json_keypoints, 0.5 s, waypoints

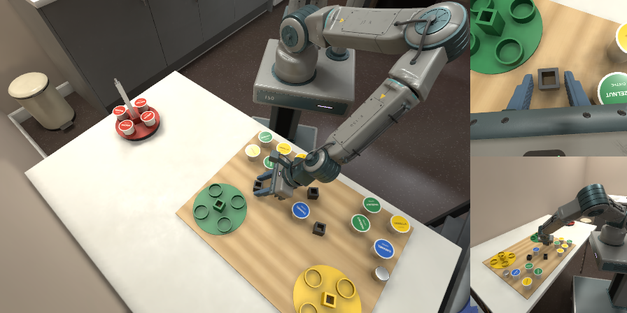R 509 -30 33, 2 -64 -77, -100 -4 0, 44. Base. Camera 862 5 743, -52 -16 -84, -26 97 -3
{"arm": {"points": [506.4, 47.6, 125.2, 541.1, -28.5, 33.4, 477.1, -30.8, 33.4]}, "base": [0.0, 0.0, 0.000]}

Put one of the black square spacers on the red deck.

{"arm": {"points": [504.7, 42.5, 143.5, 516.8, -34.5, 51.8, 496.8, -35.0, 51.8]}}
